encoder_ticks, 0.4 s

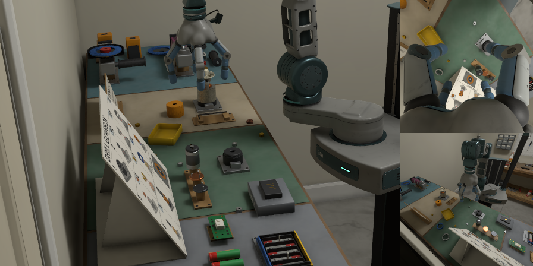R joints 57 -48 -4 95 7 90 -83, 448 -195 238, 0 0 -100, 39 92 0, 114, tips 0 -65 158, 68 0 158, 0 68 158, -68 0 158. Torso joints 592. Base. Camera 1201 1320 838, -40 -82 -41, -88 46 -6
2693,1504,2000,3124,2125,3069,1106,114,0,-65,158,68,0,158,0,68,158,-68,0,158,592,0,0,2048

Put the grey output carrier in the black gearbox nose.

2565,1518,2041,3128,2023,3024,1504,81,0,-46,158,51,0,158,0,51,158,-51,0,158,592,0,0,2048
